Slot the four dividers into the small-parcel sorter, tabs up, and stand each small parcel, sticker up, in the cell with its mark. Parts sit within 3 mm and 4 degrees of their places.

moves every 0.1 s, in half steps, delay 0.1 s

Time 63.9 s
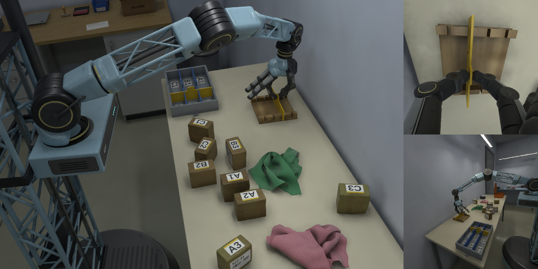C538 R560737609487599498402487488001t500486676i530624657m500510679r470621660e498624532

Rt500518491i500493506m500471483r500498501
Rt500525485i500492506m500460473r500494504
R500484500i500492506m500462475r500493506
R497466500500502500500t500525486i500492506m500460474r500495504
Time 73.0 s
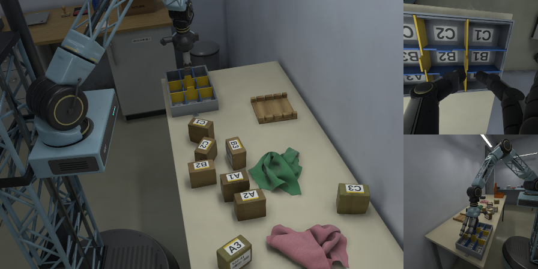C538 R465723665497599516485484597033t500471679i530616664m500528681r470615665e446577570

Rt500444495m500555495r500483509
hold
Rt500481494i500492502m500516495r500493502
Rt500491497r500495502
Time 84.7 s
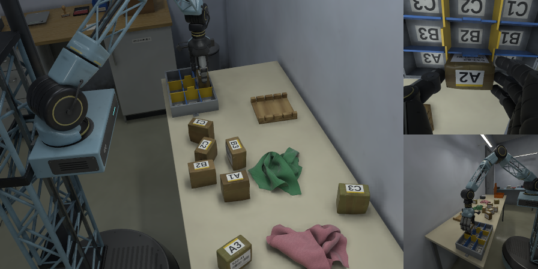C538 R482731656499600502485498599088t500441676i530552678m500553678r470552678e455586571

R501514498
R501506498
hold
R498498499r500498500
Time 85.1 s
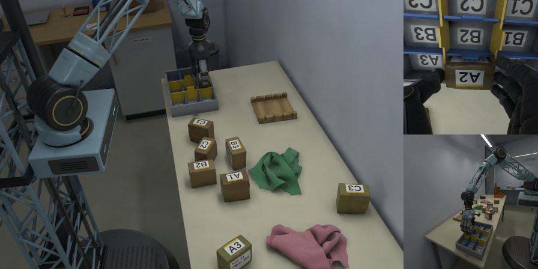C538 R482734655499600502485498599088t500441676i530552678m500553678r470552678e456587572

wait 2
Rt500503500i500499500m500498500r500499500
R500498500t500499500i500499500m500499500r500499500
R500496500i500501500m500501500r500501500
R500494500
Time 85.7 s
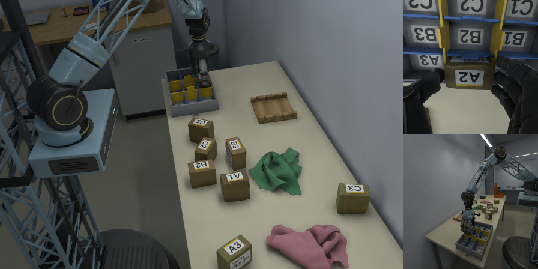C538 R482733655499600502485498599090t500440676i530552678m500553678r470553678e455587572

R500484500t500499500i500502500m500502500r500502500
R501474498i500502500m500502500r500502500
R501468498t500495500i500506500m500505500r500505500
R500472497t500494500i500508500m500507500r500508500
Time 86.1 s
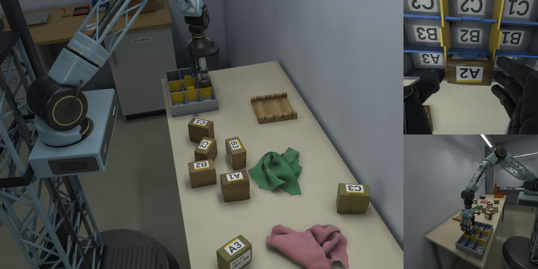C538 R482729655499600502485498599094t500438676i530555678m500556678r470555678e455585570

R498482499t500496500
Rt500499500
R500500500t500501500
hold
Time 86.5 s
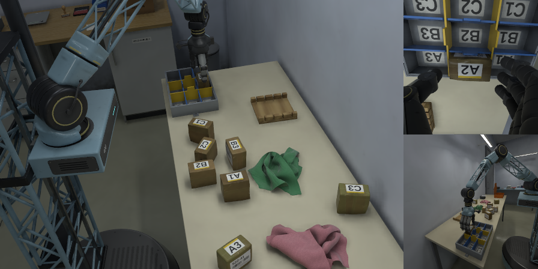C538 R482727655499600502485498599103t500435676i530561678m500561678r470562678e454584569

hold
R505484489500502500500t500506500i500497500m500497500r500497500
R515470476t500509500i500494500m500494500r500494500
R531460451t500512500i500491500m500490500r500491500
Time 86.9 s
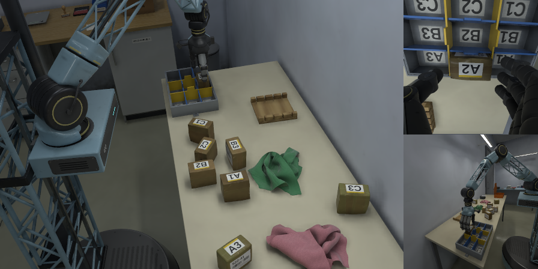C538 R483724653500600502486498599096t500440676i530559678m500559678r470560678e454582567

R544464426500504500500i500489500m500489500r500489500
R560468403500506500500t500506500i500489500m500488500r500489500
R568472389500506500500t500504500i500490500m500495500r500489500
R573478382500506500500t500503500i500495500m500495500r500495500
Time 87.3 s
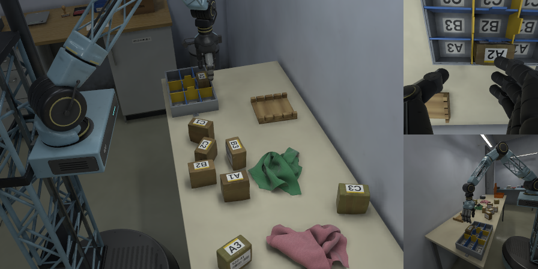C538 R494718636500600503488497599076t500448676i530547678m500547678r470547678e457573554

R574484381t500504500i500496500m500496500r500496500
R573488382499506502500t500505500
R574490381499506502500t500505500
R573490382500506500500t500502500i500498500r500498500
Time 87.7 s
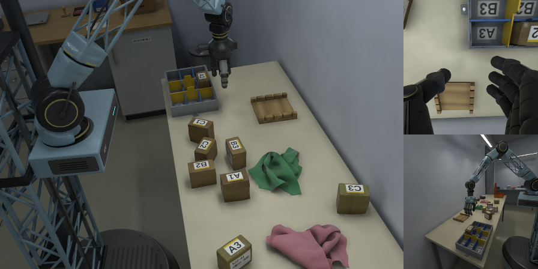C538 R508715612500600503492497600068t500452676i530543678m500543678r470544678e461568539

R572492380500506500500t500507499i500496499m500496499r500496499
R571494381498506499500t500501500i500499500m500499500r500499500
R574494381498506499500t500501500i500501500r500501500
R573496382500506500500m500502500
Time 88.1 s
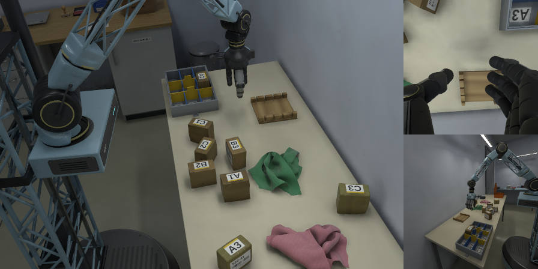C538 R523714588500600503496497600063t500455676i530542678m500542678r470542678e464566524

R572498380499506502500
R572500380499506502500
R573500382498506499500
R574500381498506499500
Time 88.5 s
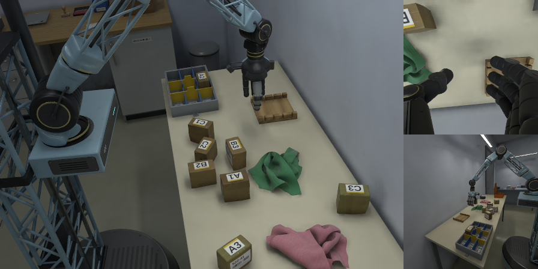C538 R537713564500600503500497600065t500455676i530542678m500543678r470543678e468567511

R574500381500506500500
R574502381500506500500
R574502381
R571504381498504499500
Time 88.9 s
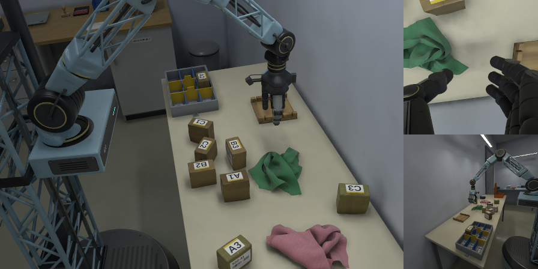C538 R552714540500600503504497600065t500455676i530543678m500543678r470543678e472571498

R571504381500506500500
R573506382500508500500
R574506381
R573508382498506499500
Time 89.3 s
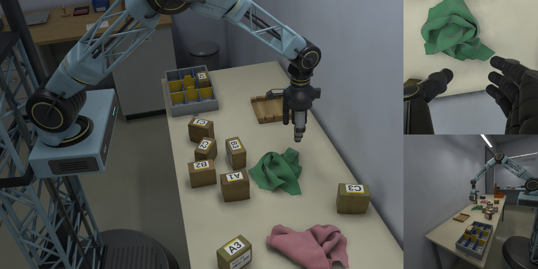C538 R566715516499600503508497600065t500455676i530543678m500543678r470543678e477577486

R573510382500506497500
R573510382500506497500
R571512381500506500500
R571514381500506500500
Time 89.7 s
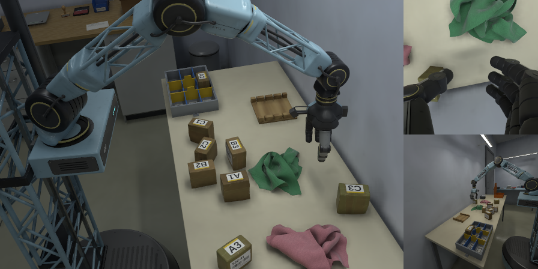C538 R580717492499600503512497599065t500455676i530543678m500543678r470543678e483587475

R571520386498506499500
R564522398
R554522416500504497500
R538522441
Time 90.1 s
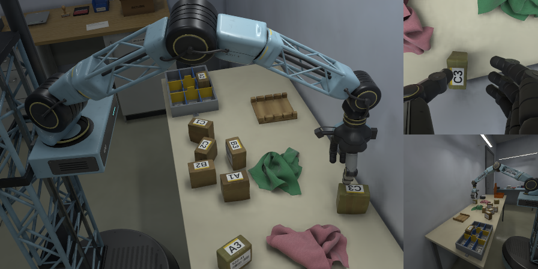C538 R593721471499600504515497599065t500455676i530543678m500543678r470543678e489601467

R523522462
R512514484498502499500
R504506495
hold
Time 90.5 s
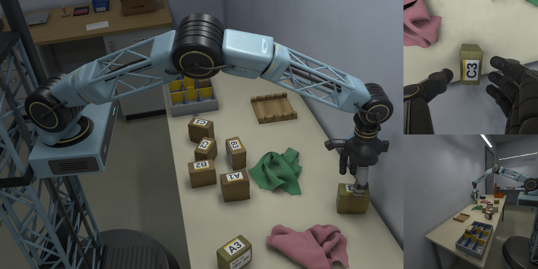C538 R596724466500600504516497599065t500455676i530543678m500543678r470543678e491606465

hold
hold
R503512502
R506524502500498500500
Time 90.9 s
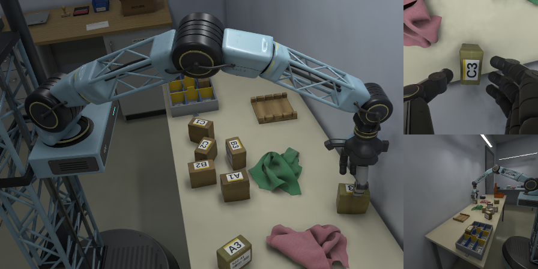C538 R596724466500600503516497599065t500455676i530543678m500543678r470543678e491606466

R506536502
R502540501
R499534502
R500524500
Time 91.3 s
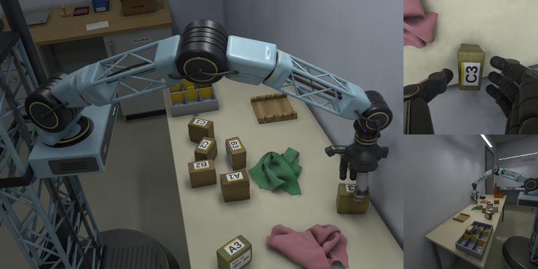C538 R597732467500600503516497599065t500455676i530543678m500543678r470543678e493611466

R500512500
hold
R500500500
hold
hold
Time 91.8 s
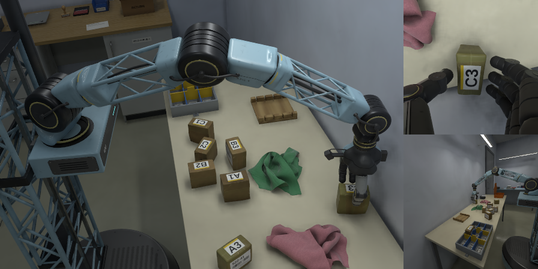C538 R597733467500600503516497599065t500455676i530543678m500543678r470543678e494612466

hold
Rt500502500i500498500m500498500r500498500
Rt500505500i500495500m500495500r500495500
hold
Rt500505500i500495500m500495500r500495500
Rt500505500i500495500m500495500r500495500
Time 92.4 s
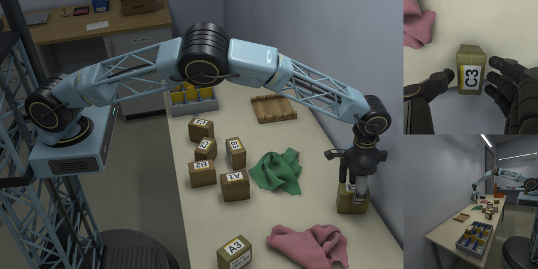C538 R597733466500600503516497599057t500459676i530539678m500539678r470539678e494612466

Rt500505500i500495500m500495500r500495500
Rt500505500i500495500m500495500r500495500
Rt500499500i500499500m500495500r500495500
Rt500502500i500499500m500499500r500499500
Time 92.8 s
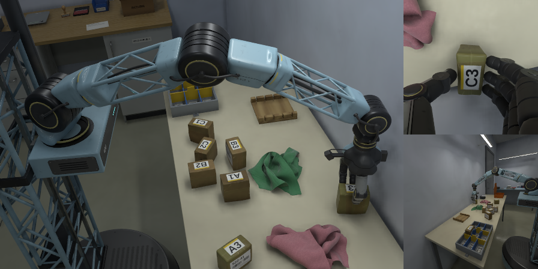C538 R597733467500600503515497599049t500461676i530534678m500534678r470534679e494612466

Rt500506498i500497499m500499499r500498499
Rt500511498i500495499m500498499r500497499
Rt500511498m500496499r500495499
R500496500i500495499m500495499
R500480500t500510498i500494499r500494499
R495460504
R479440522500492500500
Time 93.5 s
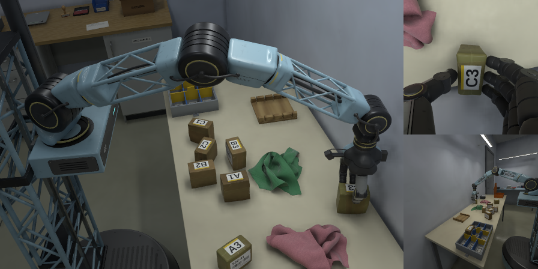C538 R597731466500600503515497599047t500464676i530534678m500534678r470534678e493609466

R458434544500484500500
R437438570500476500500
R419450587500470500500
R410462597499466502500
